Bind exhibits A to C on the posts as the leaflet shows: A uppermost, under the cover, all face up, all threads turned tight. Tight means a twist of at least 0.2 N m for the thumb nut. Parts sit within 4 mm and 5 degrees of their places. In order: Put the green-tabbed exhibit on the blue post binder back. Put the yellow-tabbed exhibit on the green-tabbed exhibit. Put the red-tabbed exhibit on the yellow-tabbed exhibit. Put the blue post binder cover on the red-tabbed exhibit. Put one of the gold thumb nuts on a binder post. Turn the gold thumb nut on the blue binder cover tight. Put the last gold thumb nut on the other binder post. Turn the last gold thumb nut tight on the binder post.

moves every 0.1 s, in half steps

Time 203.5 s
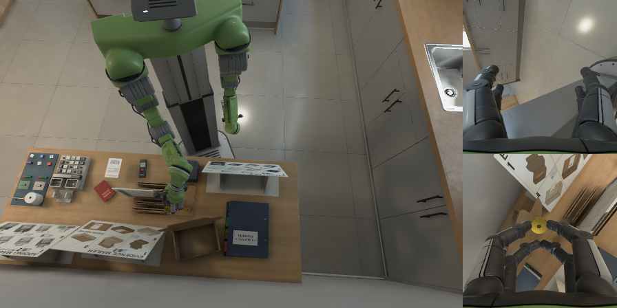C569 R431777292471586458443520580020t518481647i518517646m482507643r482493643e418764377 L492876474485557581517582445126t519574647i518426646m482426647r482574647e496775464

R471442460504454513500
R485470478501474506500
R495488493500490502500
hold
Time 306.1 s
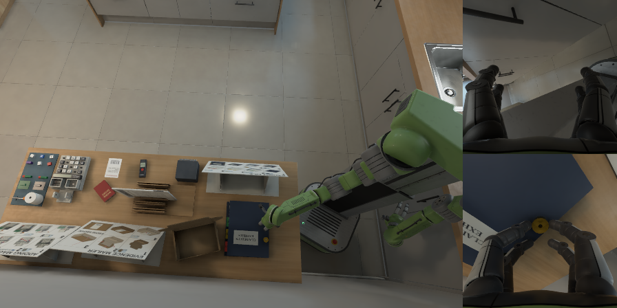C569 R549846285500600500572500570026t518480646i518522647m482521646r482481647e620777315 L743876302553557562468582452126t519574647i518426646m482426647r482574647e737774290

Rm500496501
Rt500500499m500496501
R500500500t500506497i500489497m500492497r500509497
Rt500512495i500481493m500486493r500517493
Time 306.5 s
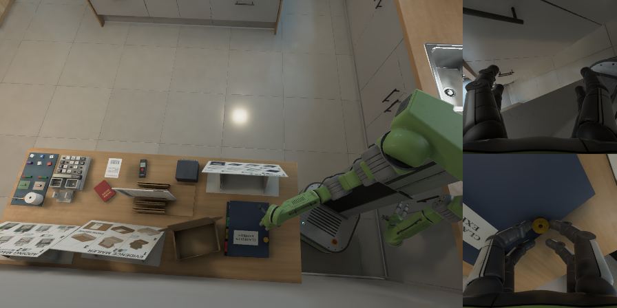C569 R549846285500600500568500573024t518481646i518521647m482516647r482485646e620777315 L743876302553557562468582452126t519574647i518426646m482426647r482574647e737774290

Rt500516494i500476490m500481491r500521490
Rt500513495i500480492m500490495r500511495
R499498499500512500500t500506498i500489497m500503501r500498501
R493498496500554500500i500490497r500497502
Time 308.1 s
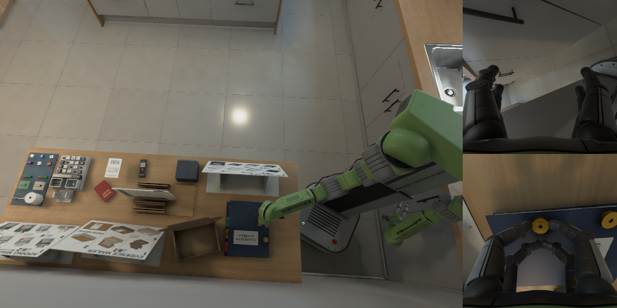C569 R542846289500600500478500402021t518483646i518520646m482508642r482496642e614773314 L743876302553557562468582452126t519574647i518426646m482426647r482574647e737774290

R509498516500624500500
R512498513500624500500
R515500510500624500500
R517498506500624500500
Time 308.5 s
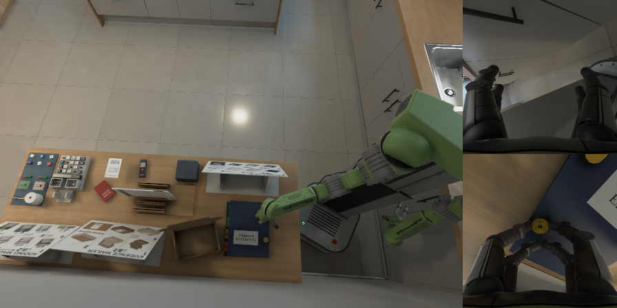C569 R544846292500600500416500446021t518482646i518519646m482508642r482496642e617771315 L743876302553557562468582452126t519574647i518426646m482426647r482574647e736774290

R520498503500624500500t500514495m500493497r500507497
R520500498500624500500t500515494i500480492m500492496r500507496e515498505 Le499500499
R519500493500622500500e514496503
R516498491500624500500e510494502
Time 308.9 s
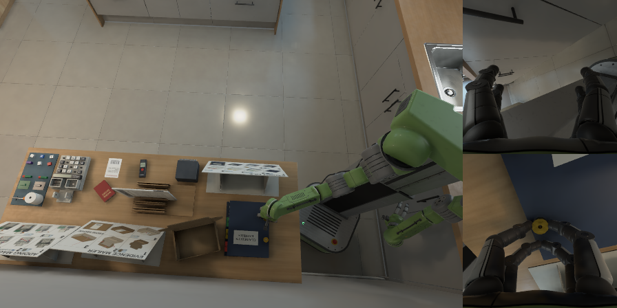C569 R548846292500600500410500543021t518482646i518519646m482508642r482496642e620770316 L743876302553557562468582452126t519574647i518426646m482426647r482574647e736774290

R514500489500624500500
R510500485500624500500
R509498483500624500500
R505500482500624500500
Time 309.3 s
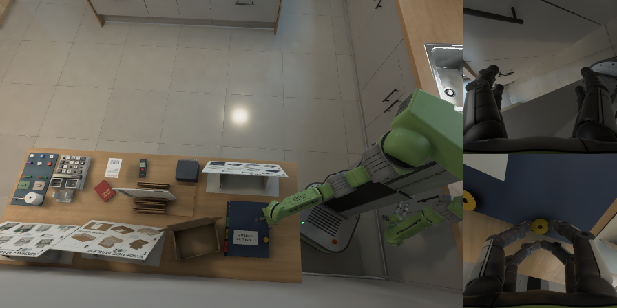C569 R550846289500600501466500594021t518482646i518519646m482508642r482496642e620768315 L743876302553557562468582452126t519574647i518426646m482426647r482574647e736773290

R500500483499612501500
R499500490499570501500
Rt500510496i500485495m500494498r500506498
R501498499t500503499i500496499m500498499r500502499
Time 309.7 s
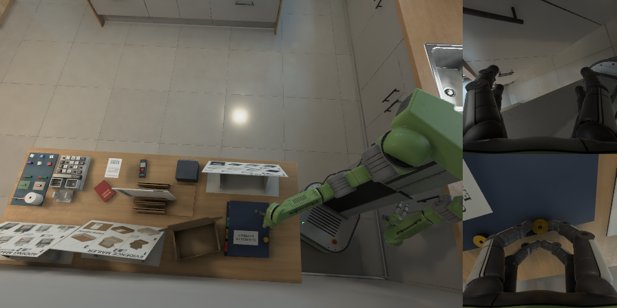C569 R550846287500600500530500596021t518482646i518519646m482508642r482496642e620767315 L743876302553557562468582452126t519574647i518426646m482426647r482574647e736773290

Rt500499500i500501500m500501500r500499500
Rt500499500i500501500m500501500r500499500
Rt500498500i500502500m500502500r500498500
Rt500498500i500502500m500502500r500498500
Rt500495500i500505500m500508501r500491501
Rt500496500i500506500m500511503r500486503
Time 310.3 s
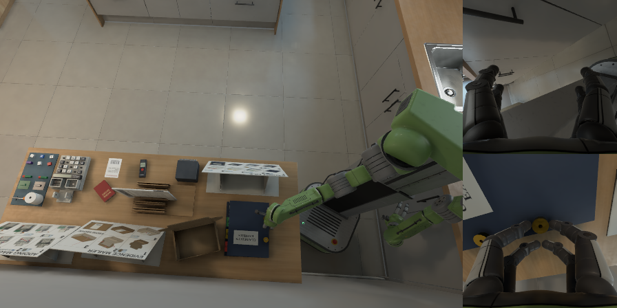C569 R550846287500600500529500596029t518478647i518523647m482512643r482492642e620767315 L743876302553557562468582452126t519574647i518426646m482426647r482574647e736773290

R500500500m500511503r500486503
Ri500502500m500508503r500489503
R501500501500490500500
R503500509500446500500m500503501
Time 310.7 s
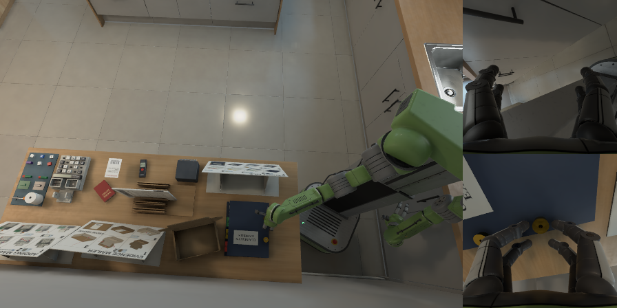C569 R550846287500600500527500596035t518476647i518527646m482523646r482477646e620767315 L743876302553557562468582452126t519574647i518426646m482426647r482574647e736773290

R501500516500402500500
R499498520500380500500r500499500
R495498518500378500500
R491500517500376500500i500499500
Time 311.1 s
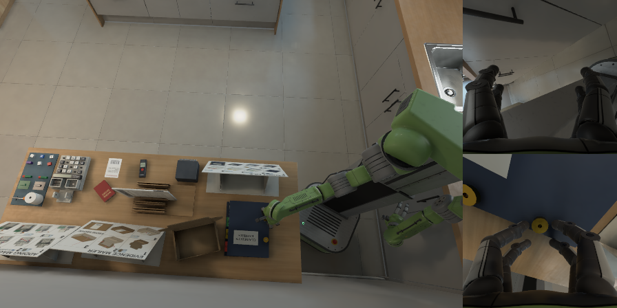C569 R550846290500600500451500587035t518475647i518527646m482524647r482476646e621768316 L743876302553557562468582452126t519574647i518426646m482426647r482574647e736773290

R488498514500376500500i500498500
R486498511500376500500
R484498507500376500500
R483500502500376500500
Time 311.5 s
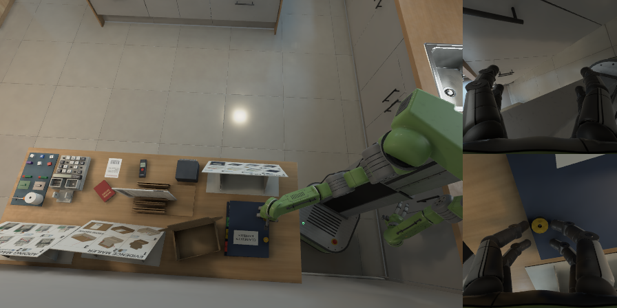C569 R547846292500600500401500516034t518475647i518525646m482524647r482476646e619770316 L743876302553557562468582452126t519574647i518426646m482426647r482574647e736773290

R480498499501376501500
R482498495501376501500
R486498491500376500500
R488498487500378500500
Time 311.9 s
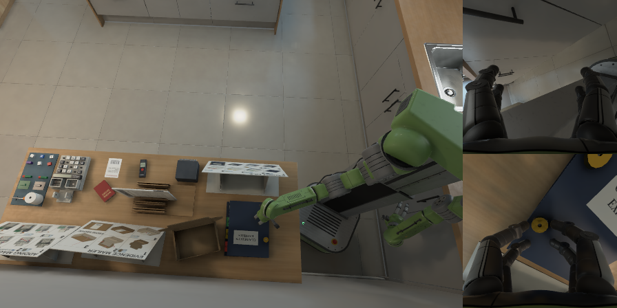C569 R543846292500600500426500433034t518475647i518525646m482524647r482476646e616771314 L743876302553557562468582452126t519574647i518426646m482426647r482574647e736773290

R489500486500378500500
R493500484500376500500
R496498482500376500500
R503498480500376500500
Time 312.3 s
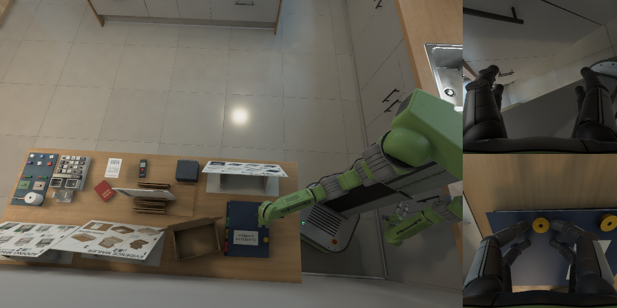C569 R541846289500600500495500400034t518475647i518525646m482524647r482476646e613772313 L743876302553557562468582452126t519574647i518426646m482426647r482574647e736773290

R506500480500376500500
R510500485500376500500
R513498488500376500500
R516500491500378500500
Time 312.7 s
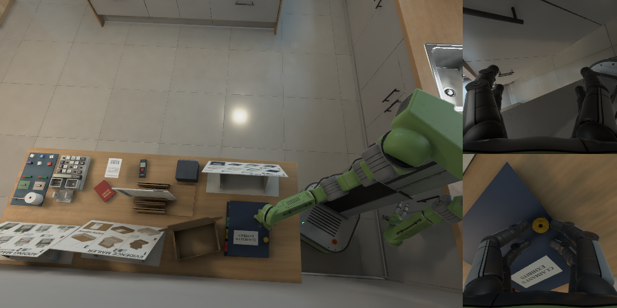C569 R543846285500600500582500443034t518475647i518525646m482524647r482476646e614773313 L743876302553557562468582452126t519574647i518426646m482426647r482574647e736773290

R519500493500378500500
R520500498500376500500
R520500501500376500500t500503500i500497500m500497500r500503500e511502503 Le508506509
R518500505499376499500t500505500i500495500m500495500r500504500
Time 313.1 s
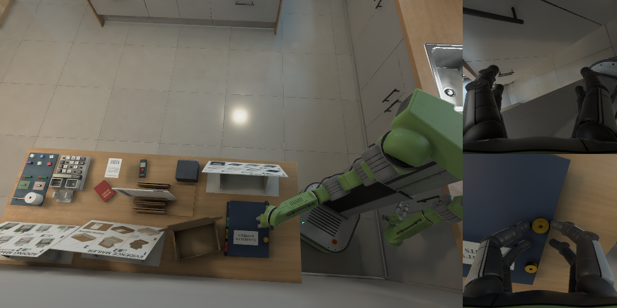C569 R546846284500600500598500517033t518476647i518525646m482524647r482476646e617774314 L743876302553557562468582452126t519574647i518426646m482426647r482574647e736774290

R515500508499388499500m500495500r500504500
R510498505499432501500t500505500i500495500m500495500r500504500
R504500502500476500500t500504500i500495500m500496500r500504500
R500500500500496500500t500501500i500499500m500499500r500501500
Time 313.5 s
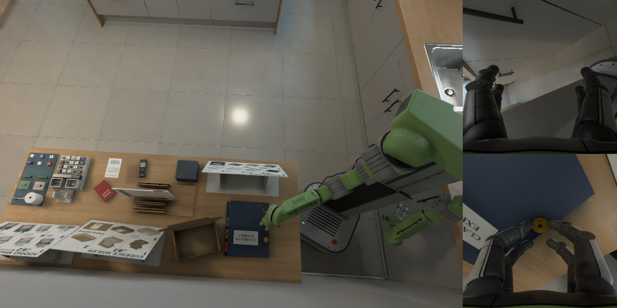C569 R549846285500600500569500573023t518482647i518520647m482518647r482481646e619775315 L743876302553557562468582452126t519574647i518426646m482426647r482574647e737774291

Rt500506498i500491497m500492497r500508498
Rt500511495i500482493m500484493r500515494
Rt500515494i500476490m500479491r500520491
Rm500485493
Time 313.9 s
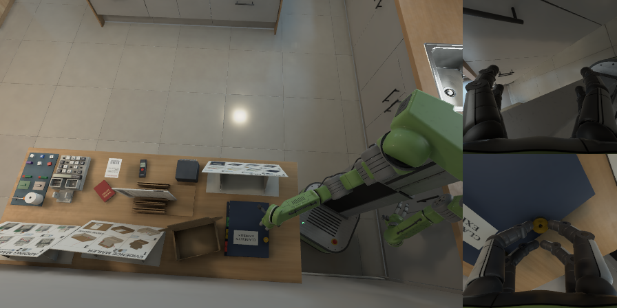C569 R549846285500600500568500573020t518483646i518519646m482507642r482491643e619775315 L743876302553557562468582452126t519574647i518426646m482426647r482574647e737774291

R497500497500530500500t501516494i500475490m500489496r500511496
R492500494500574500500t501515494i500477490m500491496r500509496
R486500494500602500500t500514495i500478492m500492497r500508497
R483500497500612500500t500513495i500480492m500494497r500507497
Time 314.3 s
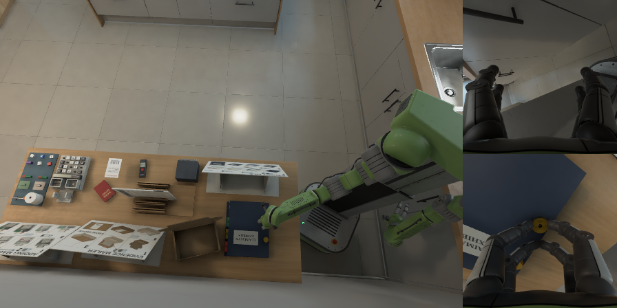C569 R547846284500600500593500537019t518483646i518519646m482505642r482493642e618774314 L743876302553557562468582452126t519574647i518426646m482426647r482574647e737774291

R483500500500614500500t500512495i500482493m500495498r500505498
R483500502500614500500t500511496i500484494m500497499r500503499
R484500507500614500500t500510497i500485495m500498500
R487500510500614500500t500509497i500486495m500499499r500502499
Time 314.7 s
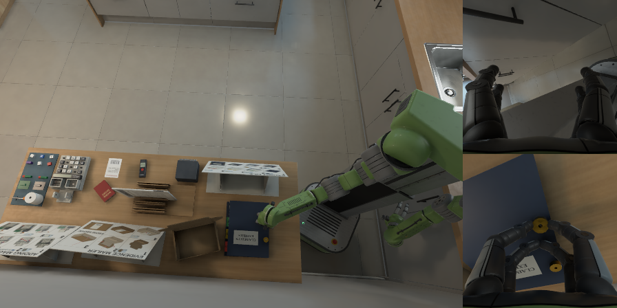C569 R544846284500600500590500456020t518483646i518519646m482506643r482493643e614772313 L743876302553557562468582452126t519574647i518426646m482426647r482574647e737774291

R490500512500614500500t500508497m500499499r500501499
R491500514500614500500t500507497i500488496m500501500r500499500
R494500517500614500500t500507498i500489497m500501501r500498501
R498500518500614500500r500499501
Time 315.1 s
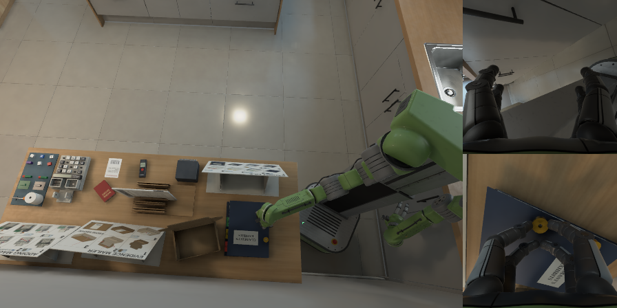C569 R542846287500600500529500404020t518483646i518519647m482507643r482491643e613770313 L743876302553557562468582452126t519574647i518426646m482426647r482574647e737774291

R501500518500614500500t501512496i500482494m500494498r500506498
R505500517500614500500t501516493i500476490m500488494r500513494
R508500514500614500500i500475489m500488494
R511500514500614500500t500517493i500474489m500488494r500512494
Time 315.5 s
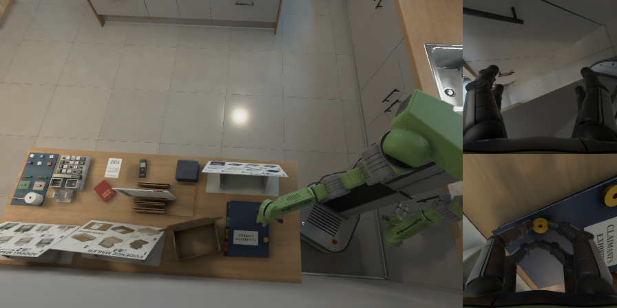C569 R542846291500600500449500414019t519484646i518519647m482505643r482493643e614769314 L743876302553557562468582452126t519574647i518426646m482426647r482574647e737774291

R514500512500614500500
R517500509500614500500
R518500505500614500500
R518500502500614500500e514498503
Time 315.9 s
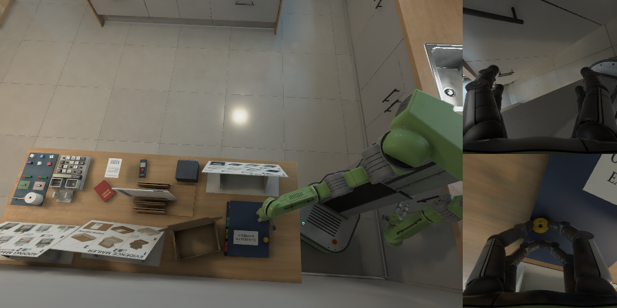C569 R545846292500600500405500469019t518484646i518519647m482505642r482493643e617767315 L743876302553557562468582452126t519574647i518426646m482426647r482574647e737774291

R517500498500614500500t500516494i500475490m500490495r500511495e513498502
R517500495500612500500
R513500496500586500500
R506500497500542500500t501515494i500477491m500491496r500509496
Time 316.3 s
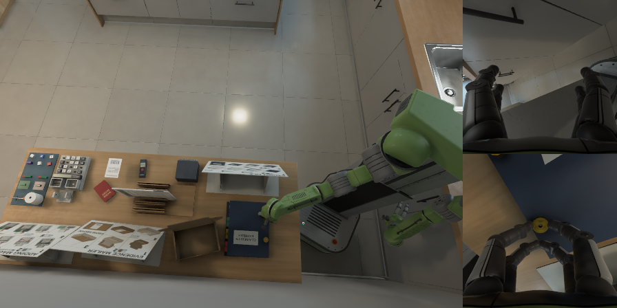C569 R549846292500600500414500551020t517484647i518519647m482505642r482493643e620766316 L743876302553557562468582452126t519574647i518426646m482426647r482574647e737774291

Ri500478491m500492496r500508496
Rt501514495i500479492m500493497r500507497
hold
Ri500480492m500494497r500506497
R501502499500506500500t502513495i500481493m500495498r500506498
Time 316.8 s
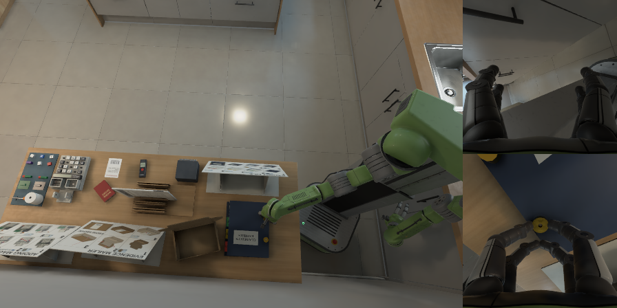C569 R549846292500600500416500555020t517483647i518519647m482505643r482493643e620766316 L743876302553557562468582452126t519574647i518426646m482426647r482574647e737774291

R503502497500522500500t502512495r500505498
R504500496501540499500i500482494m500496498
R506500495500548497500r500504498
R506502495500546500500
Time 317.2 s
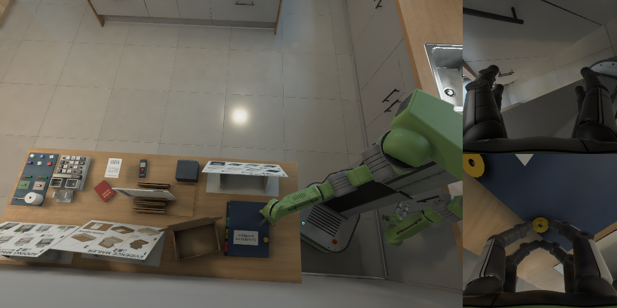C569 R550846291501600500431500572021t518483647i518520647m482505643r482493643e620765315 L743876302553557562468582452126t519574647i518426646m482426647r482574647e737774291

R502502496500528500500i499481493m500495498r500505498
R500500497500512500500t501514495i499480493m500494497r500506497
Ri499479492m500493497r500507497
Rt501514495i499479492
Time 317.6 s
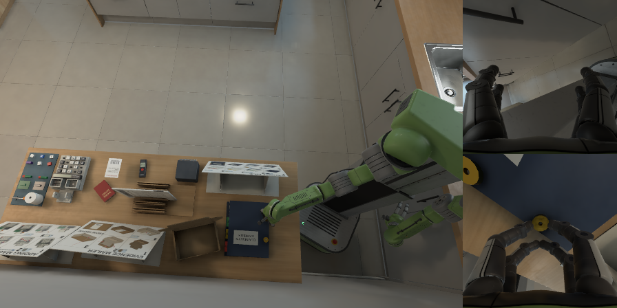C569 R551846291500600500441500581020t518484647i518519647m482505643r482493643e620764316 L743876302553557562468582452126t519574647i518426646m482426647r482574647e737774291

R496500496500504500500t501513495i499480493
R496500493499520501500t501512495i499481493m500495498r500506498
R496500490499538501500i499482493r500505498
R496500487499548501500i499482494m500496498
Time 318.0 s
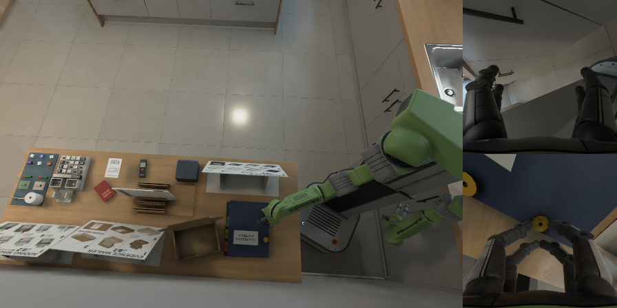C569 R551846290500600500457500590020t518483647i518519647m482505643r482493643e620764316 L743876302553557562468582452126t519574647i518426646m482426647r482574647e737774291

R495500489500544500500i499483494r500504498
R496500493500526500500t501511496i499482494
R497500497500510500500
Rt500512495i499481493m500494497r500506497
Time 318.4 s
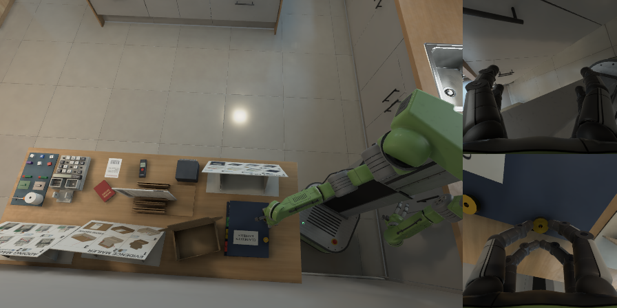C569 R550846289500600500472500596020t518484647i518519647m482505643r482493643e620763315 L743876302553557562468582452126t519574647i518426646m482426647r482574647e737774291

hold
Rt500509497i499486495m500496498r500504498
Rt501502499i500496499m500499500r500501500
Rt501499500i500501500m500501500r500499500
Rt500499500i500501500m500502500r500498500
Rt500498500i500502500m500502500r500498500
Rt500498500i500502500m500503500r500497500
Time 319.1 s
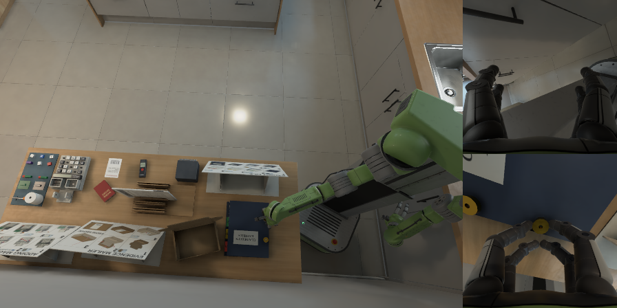C569 R550846289500600500472500596024t518482647i518521647m482507643r482491643e619763315 L743876302553557562468582452126t519574647i518426646m482426647r482574647e737774291

Rt500494500i500506500m500510501r500491501
Ri500507499m500513502r500488502
Ri500507500m500513503r500489503
Ri500505500m500509502r500492502
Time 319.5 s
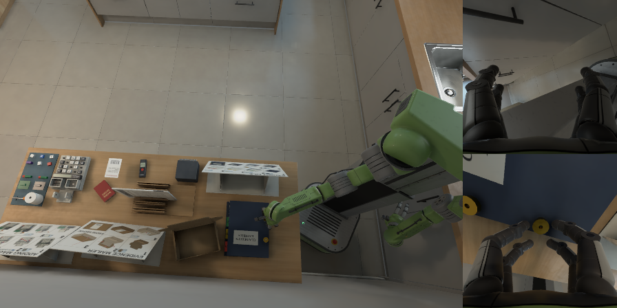C569 R550846289500600500472500596036t518476647i518528647m482520646r482479646e619763315 L743876302553557562468582452126t519574647i518426646m482426647r482574647e737774291

R500498500500496500500t500497499i500502500m500507501r500494501
R500492500500486500500t500498500
R500482503500472500500i500499500r500497500
R498470507500454500500i500497500
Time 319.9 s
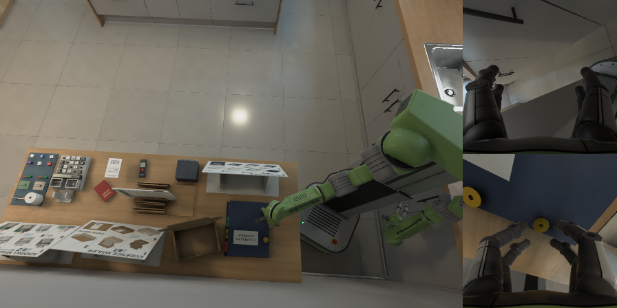C569 R550844289500600500458500591039t518474647i518529647m482526646r482474646e620763315 L743876302553557562468582452126t519574647i518426646m482426647r482574647e737774291

R497462508500438500500
R493456510500426500500
R493452510500416500500t500497500i500502500m500504500r500496500
R488440508500410500500t500493499i500506500m500507500r500493500
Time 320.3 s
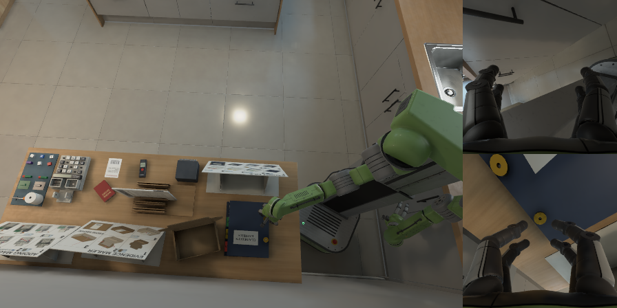C569 R548834291499600500416500555039t518472647i518528647m482528646r482472646e621762316 L743876302553557562468582452126t519574647i518426646m482426647r482574647e737774291

R489428505500406500500i500506500
R487414504500406500500t500496500e490488498
R487410504501410499500e486486497
R489422502501428499500e485486495
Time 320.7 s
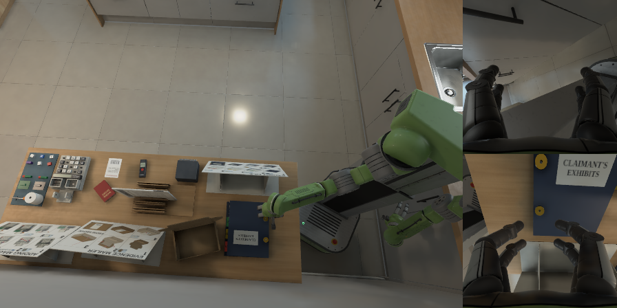C569 R546816292499600499400499492050t518467647i518532647m482533646r482467646e620759316 L743876302553557562468582452126t519574647i518426646m482426647r482574647e737774291

R493444501501448499500
R496472501501472499500
hold
hold
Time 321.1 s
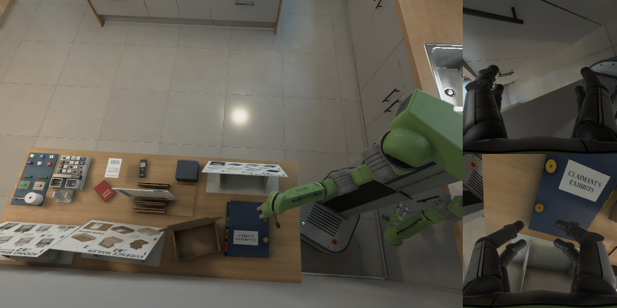C569 R545811292499600500403499475050t518467647i518533647m482533646r482467646e618757315 L743876302553557562468582452126t519574647i518426646m482426647r482574647e737774291

hold
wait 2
R503500500
R503502500
hold
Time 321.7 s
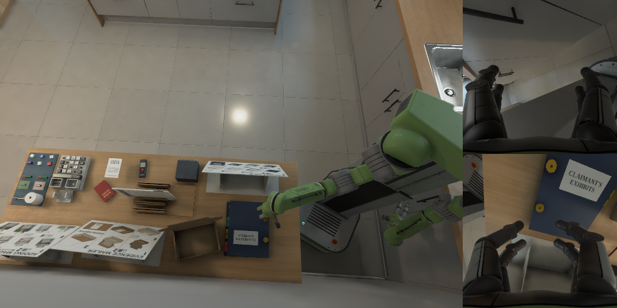C569 R545811292500600500403500475050t518467647i518533647m482533646r482467646e618757315 L743876302553557562468582452126t519574647i518426646m482426647r482574647e737774291

hold
hold
hold
hold
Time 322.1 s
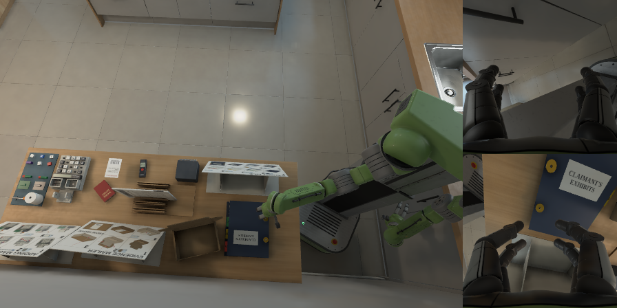C569 R545811292500600500403500475050t518467647i518533647m482533646r482467646e618757315 L743876302553557562468582452126t519574647i518426646m482426647r482574647e737774291

hold
hold
hold
